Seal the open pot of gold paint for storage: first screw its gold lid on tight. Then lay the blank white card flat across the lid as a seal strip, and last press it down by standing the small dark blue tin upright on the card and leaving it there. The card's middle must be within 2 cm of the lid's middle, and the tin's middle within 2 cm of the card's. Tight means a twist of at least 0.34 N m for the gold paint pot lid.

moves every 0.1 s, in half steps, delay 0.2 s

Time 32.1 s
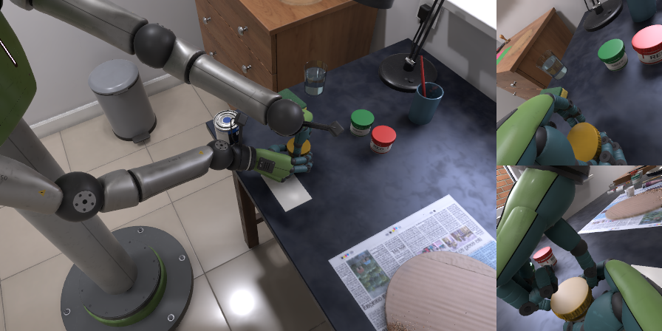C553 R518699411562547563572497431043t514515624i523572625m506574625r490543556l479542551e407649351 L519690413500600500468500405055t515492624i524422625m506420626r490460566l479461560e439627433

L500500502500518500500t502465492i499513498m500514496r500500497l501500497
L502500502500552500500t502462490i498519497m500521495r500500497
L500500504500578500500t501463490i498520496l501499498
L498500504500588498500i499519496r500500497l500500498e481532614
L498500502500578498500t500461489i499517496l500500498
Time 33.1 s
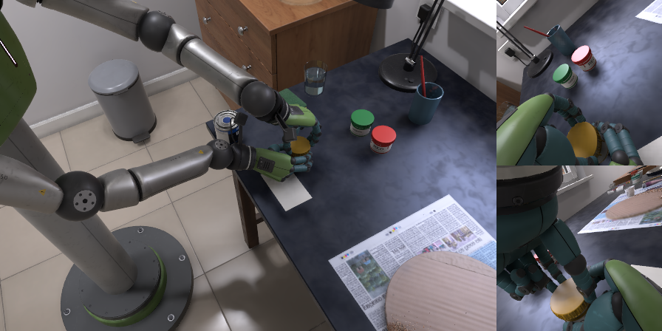C553 R518699411562547563572497431043t514515624i523572625m506574625r490543556l479542551e407649351 L518690412499600500410499456050t517487625i524424625m507421625r490459558l479460553e434635460

L502500504500542500500t498465491l500499499
L502500504500566500500i498514497m499516496r500499499
L502498504500566498500m500516496r499499499e496482554
L502498506500536498500t498465491r499499499
hold
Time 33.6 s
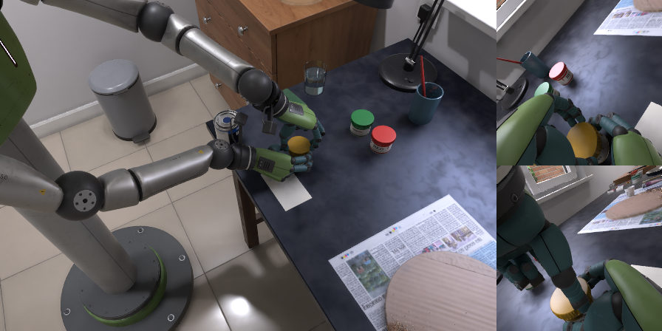C553 R518699411562547563572497431043t514515624i523572625m506574625r490543556l479542551e407649351 L518690412499600500400499498051t517488625i524424625m506421625r490458556l478458551e432635469

hold
L500500500500500500500
hold
hold
hold
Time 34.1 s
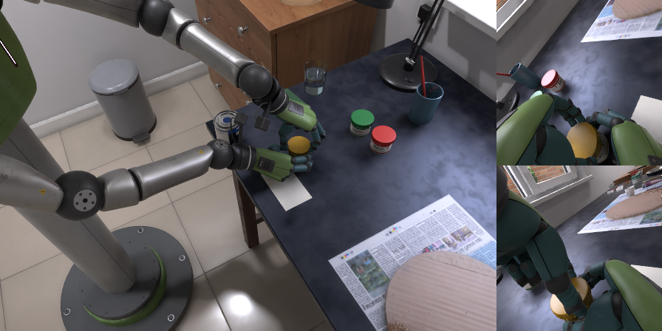C553 R518699411562547563572497431043t514515624i523572625m506574625r490543556l479542551e407649352 L518690411499600500400499507050t515487625i524423625m506420625r490458556l478458551e432633473

L500500500
Rt504542486m500480494
hold
Lt500465491i499515497m500518495r500499500
hold
L502500504t500482497i499507499m500509498
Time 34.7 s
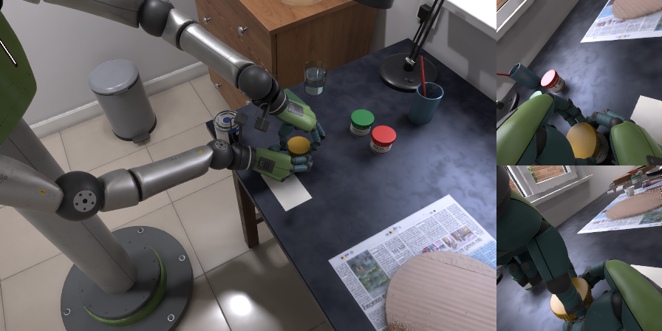C553 R518699411562547563572497431043t515515624i523572625m506574625r490543556l479542551e407649351 L518690411499600500400499507050t515487624i524423625m506420625r490458556l478458551e432633473

L504498506500496500500t501500500i499500500m499500500r500501500
L506498508500494500500t500501500i499499500m499499500
L504500506500494498500t500501500i500498500m500498500
L502500504500476498500t499500500i500498500m500498500
L502500502500444500500t499500500i500497500m500497500
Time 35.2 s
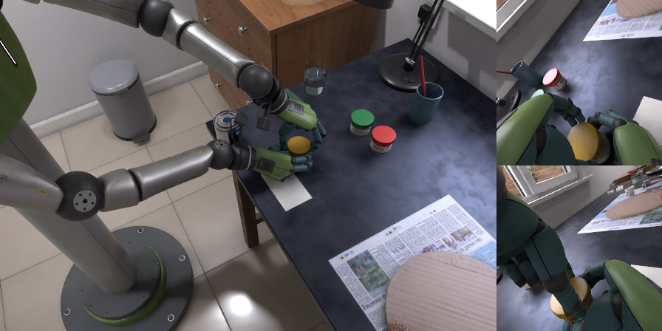C553 R518699411562547563572497431043t515515624i523572625m507574625r490543556l479542551e407649351 L518690412500600500400500504056t516492624i524422625m506419626r490458556l478458551e432633473

L502500498500424502500t499505500i500492500m500492500r500501503l500501503
L502500498502416500500m500494500r500501504
L502500500502414500500m500498500r500501507l501502506e518494414
L500500500502412500500t500499500e521482407
L500500498502414500500t500498500r500501504l500500503
